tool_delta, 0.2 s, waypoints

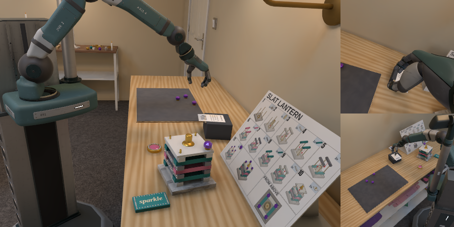R 134 332 1153, -5 96 29, 99 9 -13, 40, tips 15 20 124, 21 74 125, 4 75 125. Base. Camera 545, 2 39 92, 100 -5 0

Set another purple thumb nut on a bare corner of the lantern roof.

R548483514503493483499t500500500i500500500m500500500 B500500500
